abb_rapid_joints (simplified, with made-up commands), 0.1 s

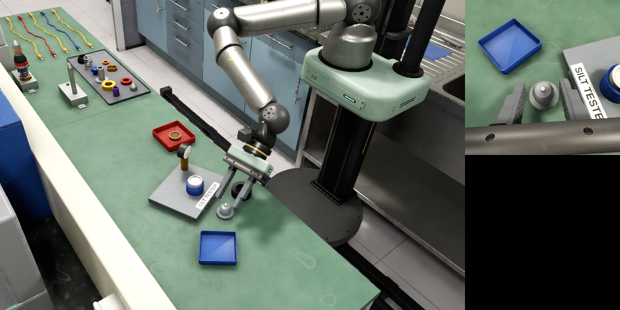R joints 44 101 69 120 -161 63 -97, 590 148 47, 73 20 -65, 26 -97 0, 40. Torso joints 506. Camera 1043 663 768, -50 -57 -65, -79 61 7
MoveAbsJ [44.2,100.7,69.0,120.0,-160.7,63.1,-96.8], v10, fine, tool0;
g_MoveTo 40.3;
Set_torso [506.4];

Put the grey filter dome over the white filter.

MoveAbsJ [43.7,101.4,68.1,118.4,-161.8,62.1,-96.4], v80, fine, tool0;
g_MoveTo 39.8;
